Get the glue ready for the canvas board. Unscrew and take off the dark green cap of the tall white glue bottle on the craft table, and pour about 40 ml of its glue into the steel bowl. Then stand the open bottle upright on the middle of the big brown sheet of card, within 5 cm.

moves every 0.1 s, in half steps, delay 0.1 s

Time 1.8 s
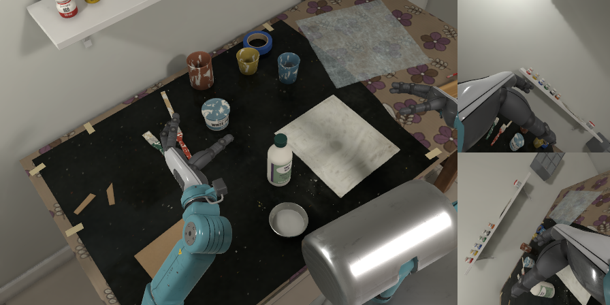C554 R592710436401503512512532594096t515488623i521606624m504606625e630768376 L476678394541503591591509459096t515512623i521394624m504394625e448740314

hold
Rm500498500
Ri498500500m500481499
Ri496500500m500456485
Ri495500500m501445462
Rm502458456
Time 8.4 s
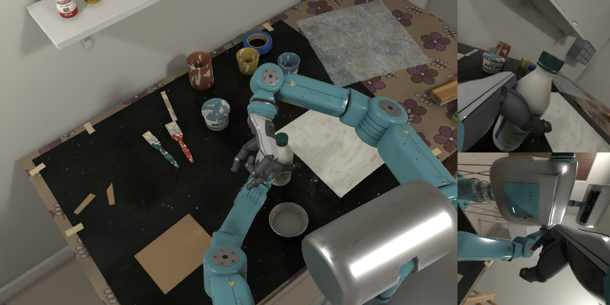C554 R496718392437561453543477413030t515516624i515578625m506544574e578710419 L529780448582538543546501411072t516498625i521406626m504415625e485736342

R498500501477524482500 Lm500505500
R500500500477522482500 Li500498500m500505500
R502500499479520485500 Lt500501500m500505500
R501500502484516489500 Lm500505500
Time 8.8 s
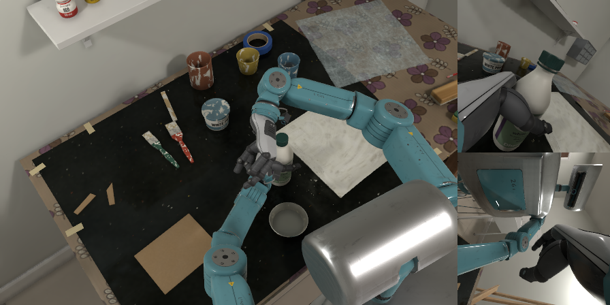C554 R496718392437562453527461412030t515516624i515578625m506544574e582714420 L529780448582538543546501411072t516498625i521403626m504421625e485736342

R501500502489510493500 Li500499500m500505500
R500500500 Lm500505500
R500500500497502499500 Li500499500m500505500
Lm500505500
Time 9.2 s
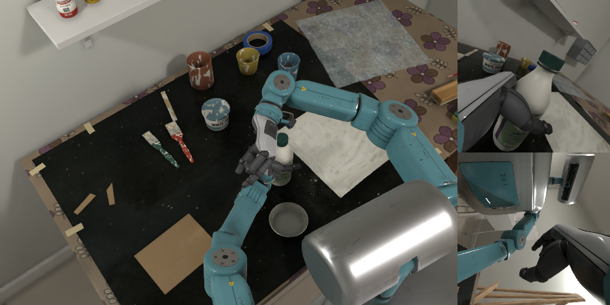C554 R496718392437561453521455413030t515516624i515578625m506544574e584715420 L529780448582538543546501411070t515499625i521402626m504426625e485736342

R500500500 Lm499500500
Lt500481500i499512501m500505498
Lt502463496i499524501m500510496
Lt503453490i499531499m501516494
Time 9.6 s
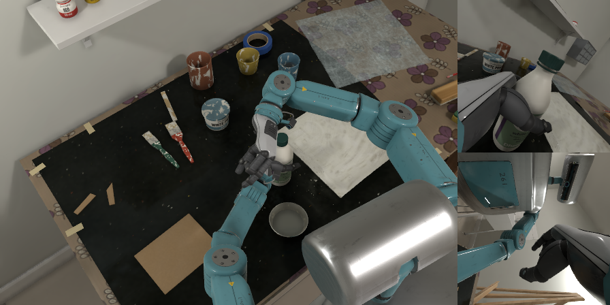C554 R496718392437561453521455413030t515516624i515578625m506544574e584715420 L529780448582538543546501411051t516487624i520414626m504427625e485736342

Lt502461491i500524499m500518493
Lt501467493i500518500m500519493
L498500501i500515501
Li500514500
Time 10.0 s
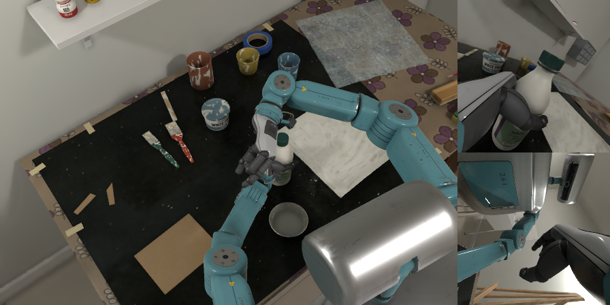C554 R496718392437561453521455413030t515516624i515578625m506544574e584715420 L529780448582537543546500411047t515485623i521418627m504429625e485736342

hold
hold
R500500500498502497500 L498490501
R499500498497506492500 L496478498498500501500
R496500498493512485500 L488464489497500502500
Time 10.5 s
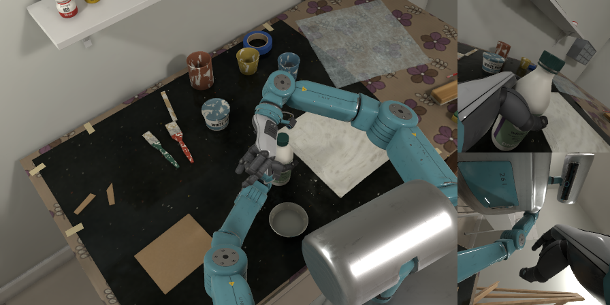C554 R496718392437562453518453413030t515516624i515578625m506544574e585715420 L529779448582538543546500411046t514485623i521419626m503430625e482736341

R495498496490516480500 L472456475496502505500
R495498496489520479500 L449458457495502510500e416524449
R495498496489522479500 L431468440491500513500e406516441
R495498496486522478500 L423478428490500514500t505466493e404502435
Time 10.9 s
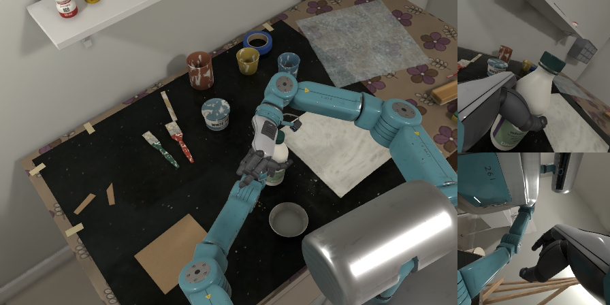C554 R496718391440567456501446416030t515516624i515578625m506544574e588714421 L521772441580544541546499411046t514485623i521419626m503430625e466741331

R495498496486522478500 L425482422490500514500e410486436
R495498496489522479500 L430484419490500514500e414476436
R494500494491522478500 L433484417488502515500
R495500496489524479500 L435484413488502515500
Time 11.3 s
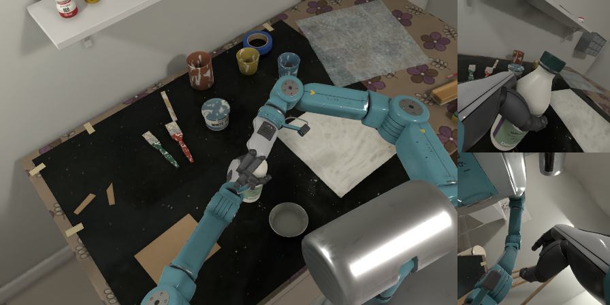C554 R495718390445573459479441422030t515516624i515578625m506544574e591711421 L505769424574555538547497412046t514484623i521419626m503430625e448737317

R495500496490524480500 L439482411488502515500
R497498495490524480500 L444480408486502516500
R495498496492524479500 L446482407486500516500
R495498496492524479500 L449482404486500516500e455452425
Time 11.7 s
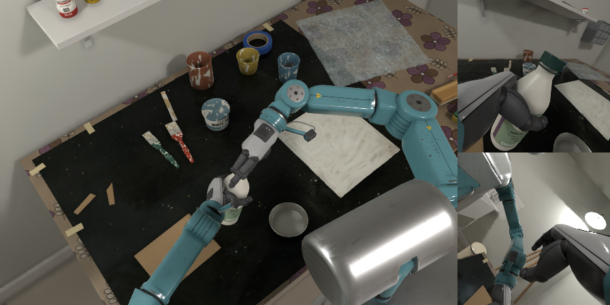C554 R494718390450578463456440433030t515516624i515578625m506544574e595707422 L491765405567566533548495412045t515484623i521419626m503430625e436731300

R495498496493526481500 L453480404486502516500e460448426
R495498496493526481500 L460478407485502514500e467450426
R496500498492524484500 L466482413487500513500e477458430
R496500498494518487500 L475486431490500511500
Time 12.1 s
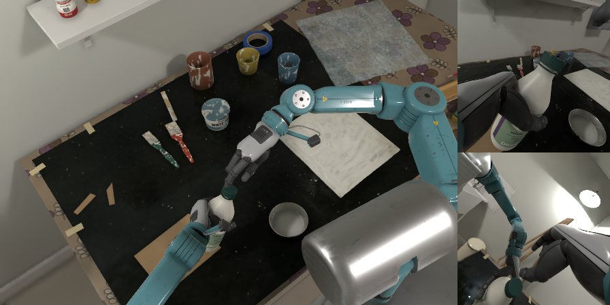C554 R493718389455583467437445446030t515516624i515578625m506544574e598701422 L481761385560575528549493413046t515484623i521419626m503430625e429721284

R499500498497510492500 L486492455493502507500
R499498498500504496500 L493496478
R500500500
hold
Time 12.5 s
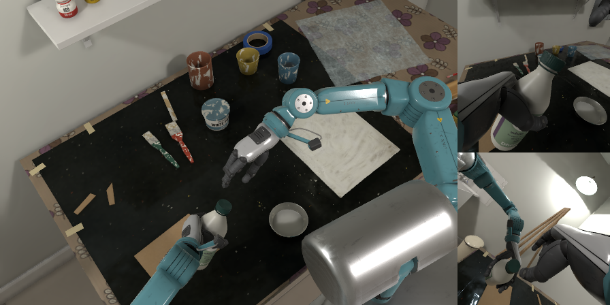C554 R492718389458585468430447452030t515516624i515578625m506544574e598698422 L478760377556579525549492413046t515484623i521419626m504430625e428719279

L500498500498500501500
hold
hold
R496508498
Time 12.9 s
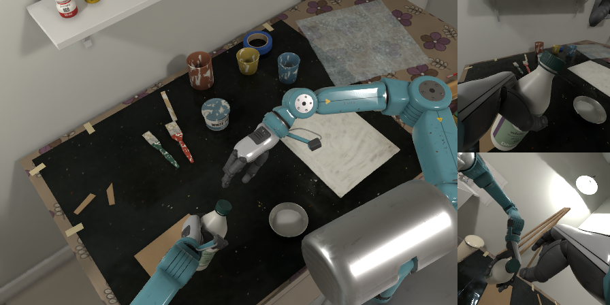C554 R492718389458585468430447452030t515516624i515578625m506544574e599698422 L478760377556579524549492413046t515484623i521419626m504430625e428719279

R493518493
R484534486499502503500
R479546482
R480550480
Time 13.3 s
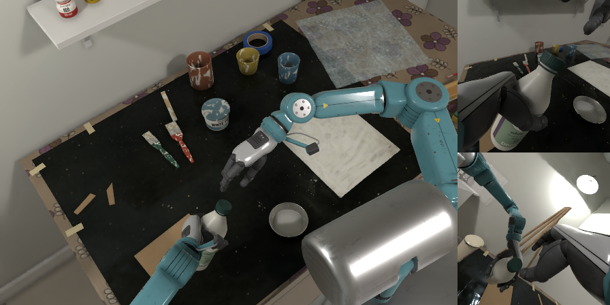C554 R489725386456584469430446452030t515516624i515578625m506544574e596701422 L478760377556579524549492413046t515484623i521419626m504430625e428719279

R480546480501500502500t500504500i500497500
R480538484t500506500i500495500 Lt505467494i499514500
R484530489
R490520492t500504500i500495500
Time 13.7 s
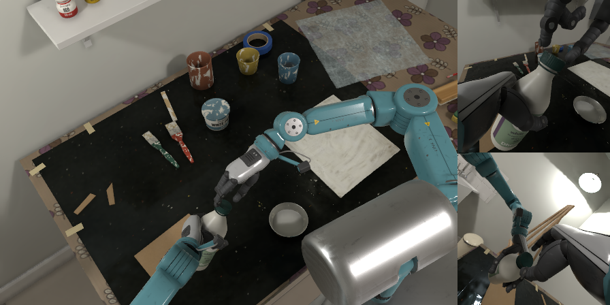C554 R486732383456584469431446452024t515520624i515575625m506544574e592705422 L478760377556579524549492413046t515485623i521418627m504430625e428718279

R495512496t500504500i500495500
R499506498i500495500
Rt500504500i500495500
Rt500501500i500499500
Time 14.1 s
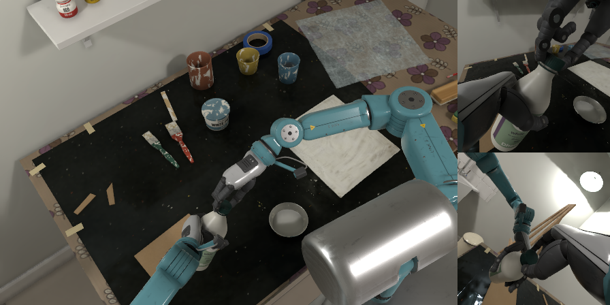C554 R485735382456584469431446452018t515524625i515571626m506544574e591706422 L478760377556579524549492413046t516485623i520418627m504430625e428719279

Rt501517496i502483496m500500498
Rt503533488i505468487m500500497
Rt505543480i507458479m500500497
Rm500500497
Rt505543479i508458478m500500497
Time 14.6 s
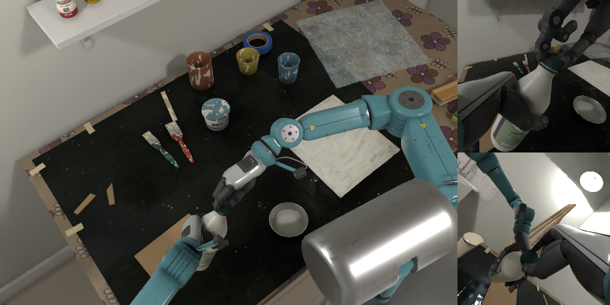C554 R485735382456584469431446452015t515526624i515569625m506544571e591706422 L478760377556579524549492413046t516485623i520418627m504430625e428718279

Rm500500497
Rm500500497 Lt502467494i499515499m501516493
hold
Ri507457478m500500497
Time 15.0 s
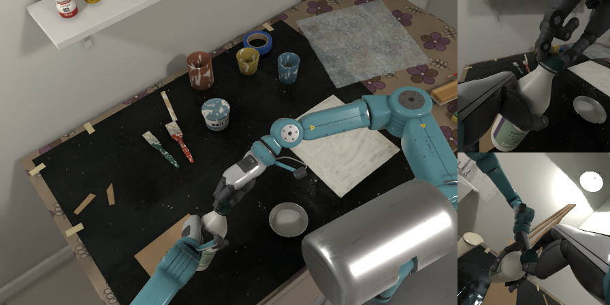C554 R485735382456584469431446452014t515527624i516569625m506544567e591706422 L478760377556579524549492413045t515485623i520420626m504430625e428719279

L500498500498500501500
Rm500500497
hold
R499500498501498502500
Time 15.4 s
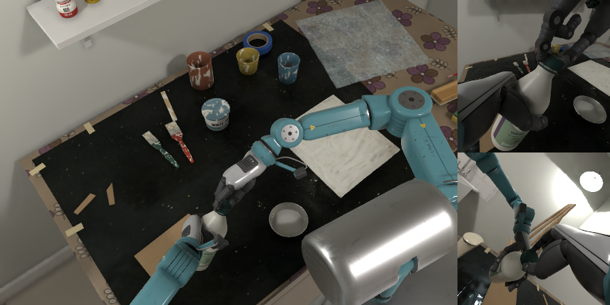C554 R485735382456584469431446452014t515527624i516569625m506544564e591706422 L478760377556579524549492413045t515485623i520420626m504430625e428718279

R500500500508486505500m500501499
R500500500514474510500
R498500501517468513500
R500500500517466513500
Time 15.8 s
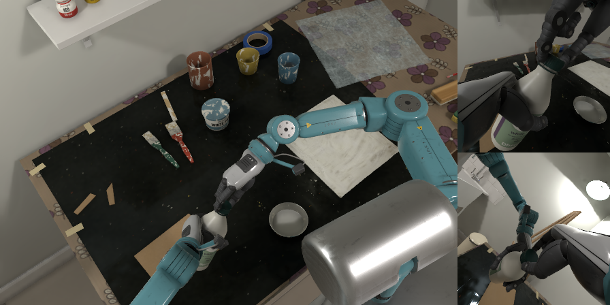C554 R484735383455584469442447438015t519527624i514569625m506545563e588710421 L478760377556579524549492413045t515485623i520420626m504430625e428719279

R499500498517466513500
R499500498519466512500
R499500498519466512500t495541480 L498500501
R501500497519466512500
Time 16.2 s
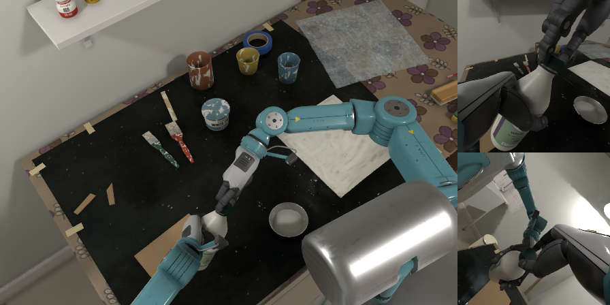C554 R484735383455584469464452420014t527528623i514569625m506545563e582712420 L478760377555579525549493413045t515485623i520420626m504430625e428719279

R501500497519464512500
R502500496519464512500t488540481
R500500500519464512500t487539481i508456477
R500500500519464512500
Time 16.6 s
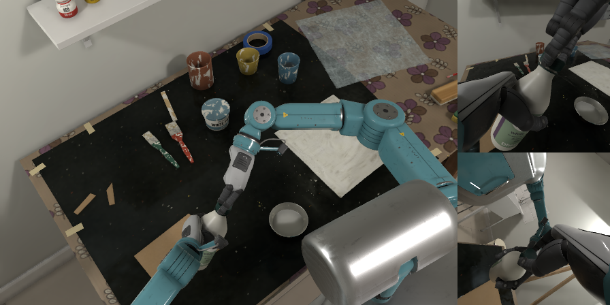C554 R484735383455584469489460409012t529530623i514569625m506545563e575712418 L478760377555579525550493414045t515485623i519420626m504430625e428719279

R500498500519464512500t485538481
R500498500519468512500
R498498501513480509500
Rt493536481i507459476
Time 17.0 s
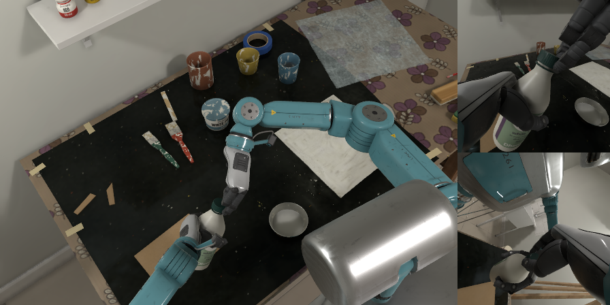C554 R485736383456584469511471405000t517542620i518550620m506545563e569710416 L477759377557578526550491414046t516485623i518419626m505429625e428718278

Rt504529484i505475485 Lt500467494i502514500
hold
Rt499490504i497510505m500499511
R494486502i498508505
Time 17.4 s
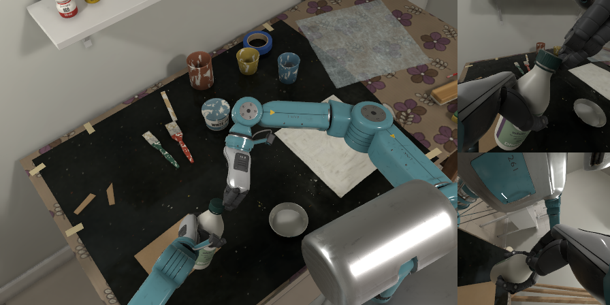C554 R485736383456584469512471405000t516539622i517551622m506543569e569710416 L477759377559577526550491414046t514485623i519419626m505429625e428718278

R498480504
R504468507i499504503
R509460511i498511502
R508462509t500494500i497519501
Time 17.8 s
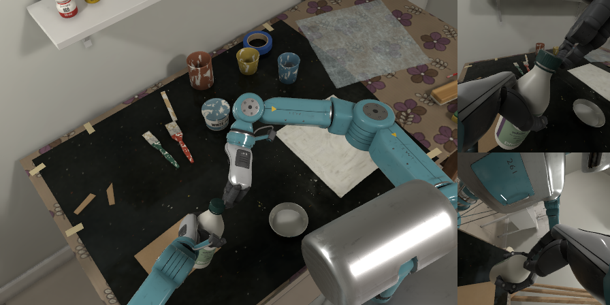C554 R487731384456584469512472405003t515532624i517557625m506544574e570708416 L477759377559577525549491413046t514485623i520419626m505429625e428718278

R504472507t500488500i497527500
R503490505496506498500t500484500i498521499 Lt505468494
R501498502495510496500t500487500i500510500
R500500500491518494500
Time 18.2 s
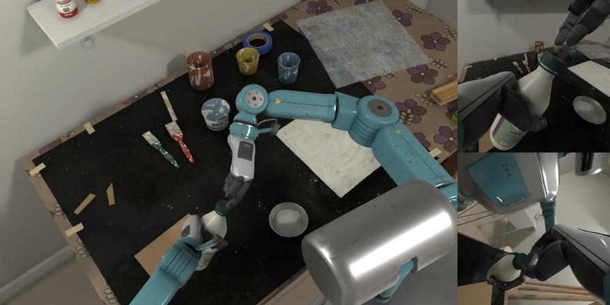C554 R487728385456584469508470405029t515517624i514580625m506544574e572707417 L478760377557579524549491413045t513484623i521419626m504430625e428719279

R500500500486524490500
R501500502484528489500 L500498500499500503500
R500500500484530489500
R500500500484532489500
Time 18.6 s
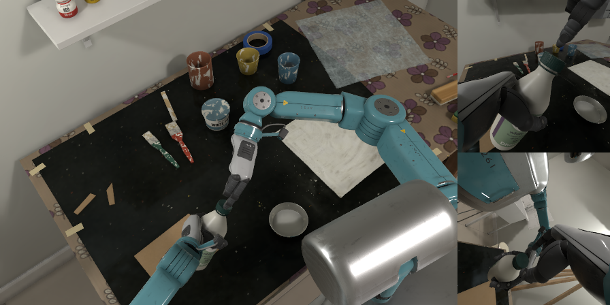C554 R487728385456584469487460409032t515514624i515580625m506544574e577708419 L478760377556579524549492413045t513484623i521419626m504430625e428718279

R502500499484532489500
R502500499484530489500
R500500500484530489500 Lt506468494
R500500500484530489500
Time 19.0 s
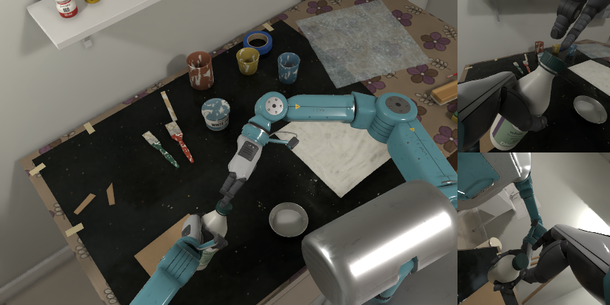C554 R487728385456584469461451422033t515514624i515580625m506544574e584709421 L478760377556579524549492413045t514484623i521419626m504430625e428718279

R500500500485530491500
R501500502485530491500
R500498500484530489500
R502498499485530488500
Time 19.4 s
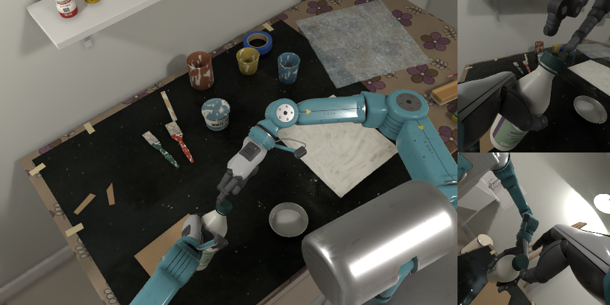C554 R487728385456584469441447439033t515514624i515580625m506544574e590707422 L478760377556579524549492413045t515484623i521419626m504430625e428718279

R502500499486528490500 L499498498500500500500
R500500500489520493500
R500500500492512495500
R500500500497506499500
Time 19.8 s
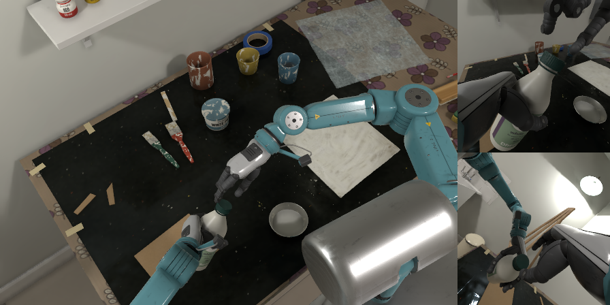C554 R487728385456584469431446451033t515514624i515580625m506544574e594704422 L478760377556579524549492413045t515484623i521419626m504430625e428719279

R500500500500502500500
hold
hold
R497508499
R496518498498500501500t500503500i500497500
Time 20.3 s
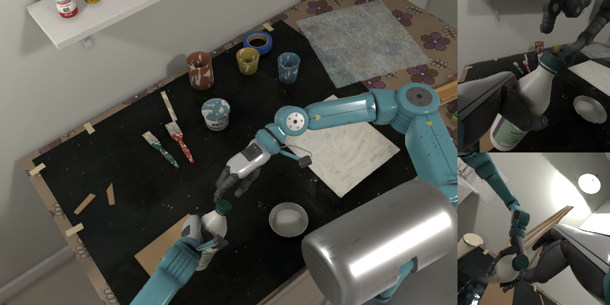C554 R487728385456584469431446452033t515514624i515580625m506544574e594704422 L478760377556579524549492413045t515484623i521419626m504430625e428719279

R491528494t500505500i500495500
R487532491499500503500t500505500i500495500
R489526493t500504500i500495500
R492516495t500504500i500495500
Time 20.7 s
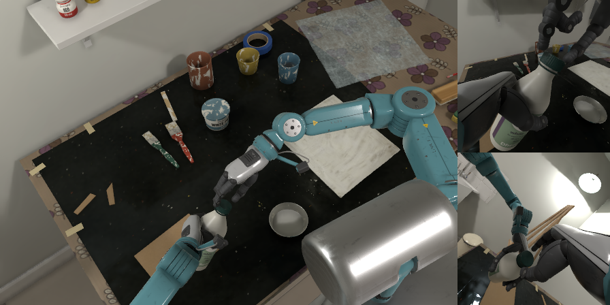C554 R485734384455584468432445452026t515518624i515575625m506544574e592708422 L478760377556579524549492413045t515484623i521419626m504430625e428719279

R496508498i500495500
Rt500503500i500498500
Rt500503500i500501500
Rt500504500i500501500
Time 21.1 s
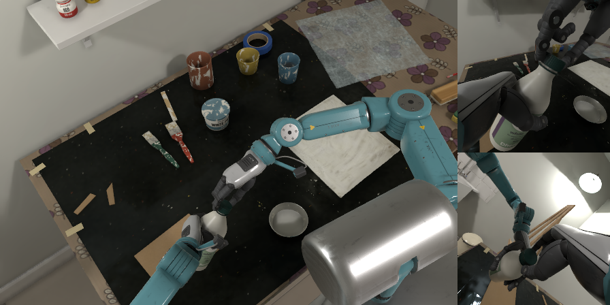C554 R484735383455583468432445452021t515522624i515572626m506544574e592708422 L478760377556579524549492413045t515484623i521419626m504430625e428719279

Rt500504500
Rt500504500 L500498500
Rt500504500
Rt501507498i501490498
Rt502523492i503473492m500500497
Rt504538483i506460483
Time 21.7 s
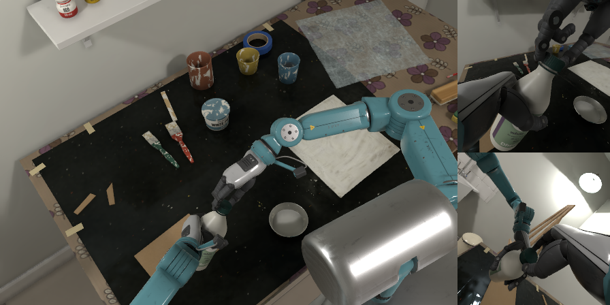C554 R484735383455583468432445452015t515527624i515571625m506544573e592708422 L478760377556579524549492413045t515484623i521419626m504430625e428719279

Rt505541480i507458480m500500497
Rt505542480i507458480m500500497
Rm500500497
Rm500500497
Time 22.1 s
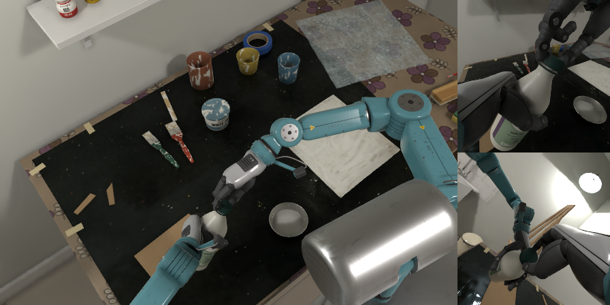C554 R484735383455583468432445452014t515528624i516571625m506544569e592708422 L478760377556579524549492413045t515484623i521419626m504430625e428719279

R500500500500498500500m500500497
R500498500506486506500
R500498500514474510500m500500497
R499500498517468513500
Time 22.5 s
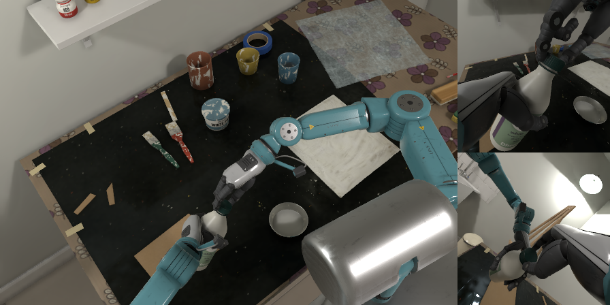C554 R484735384455583468436445446014t517528624i516571625m506544566e590711421 L478760377556579524549492413045t515484623i521419626m504430625e428719279

R499500498519466512500
R499500498519466512500m500501498
R502500499517466513500
R502500499517466513500
